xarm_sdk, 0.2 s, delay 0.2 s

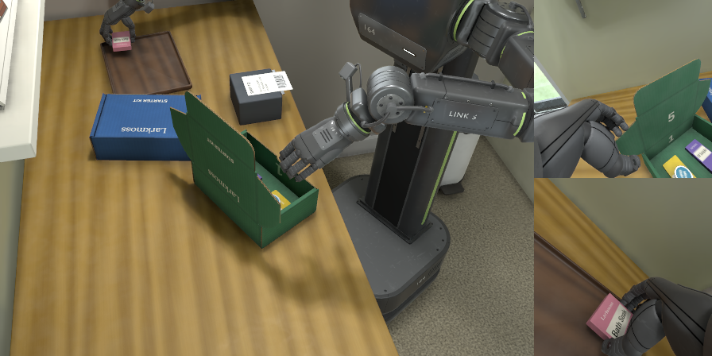R 464 -662 42, 1 -1 -100, 89 -46 2, 45, tips 13 8 104, 18 66 105, 3 66 105, -11 65 102, -23 62 92. L 559 150 265, -7 -42 -91, -99 14 1, 36, tips 12 -15 104, 18 -64 105, 4 -64 105, -10 -64 102, -23 -66 92. Base. Camera 1058 618 958, -45 -50 -74, -75 66 1
right.set_servo_cartesian([464.1, -662.3, 41.7, 179.1, 0.2, 62.8])
right.set_gripper_position(477)
right.move_thumb(13.3, 7.9, 104.4)
right.move_index(17.6, 65.8, 105.3)
right.move_middle(3.2, 65.8, 105.1)
right.move_ring(-11.0, 65.4, 102.0)
right.move_little(-22.7, 61.7, 91.7)
left.set_servo_cartesian([559.1, 150.1, 265.2, 179.7, -25.0, -98.2])
left.set_gripper_position(377)
left.move_thumb(12.2, -15.3, 104.2)
left.move_index(18.0, -63.8, 105.2)
left.move_middle(3.6, -63.5, 104.9)
left.move_ring(-10.2, -64.3, 102.2)
left.move_little(-22.8, -66.1, 91.6)
base.move(0.0, 0.0, 0.0)

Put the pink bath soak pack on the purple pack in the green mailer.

right.set_servo_cartesian([463.1, -662.1, 66.1, 179.0, 0.2, 62.8])
right.set_gripper_position(319)
right.move_thumb(13.5, 23.4, 102.8)
right.move_index(17.4, 57.1, 104.3)
right.move_middle(3.3, 61.3, 104.2)
right.move_ring(-10.4, 63.0, 101.8)
right.move_little(-22.7, 62.2, 91.7)
left.set_servo_cartesian([558.5, 150.6, 265.5, 179.8, -25.0, -98.2])
left.set_gripper_position(380)
left.move_thumb(12.4, -15.0, 104.2)
left.move_index(18.0, -63.9, 105.1)
left.move_middle(3.6, -63.6, 104.9)
left.move_ring(-10.2, -64.5, 102.2)
left.move_little(-22.8, -66.2, 91.6)
